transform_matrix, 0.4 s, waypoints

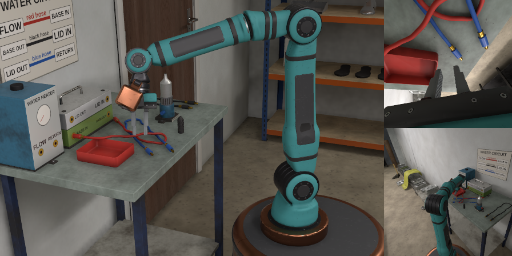R 593 239 77, -3 37 -93, -99 -14 -2, 25. Camera 280 1779 721, 9 -92 -38, -100 -8 -2
matrix: 0.135 -0.990 -0.032 0.593 -0.918 -0.137 0.371 0.239 -0.372 -0.021 -0.928 0.077; gripper: 0.025

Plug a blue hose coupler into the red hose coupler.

matrix: 0.431 -0.890 -0.152 0.571 -0.839 -0.457 0.294 0.243 -0.331 0.001 -0.944 0.063
